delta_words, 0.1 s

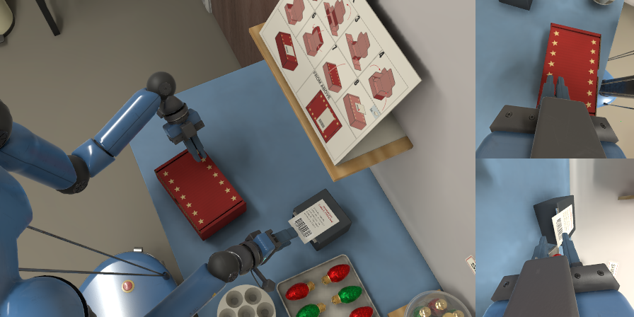R 84 1390 424, 72 50 47, 42 -87 27, 30. L -153 1361 652, 38 77 -52, -81 0 -59, 8. Base. Camera 1479, -3 90 43, 100 3 0

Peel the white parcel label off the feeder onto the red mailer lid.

R right 6 down 2 away 4 L right 0 open 1 B500500500
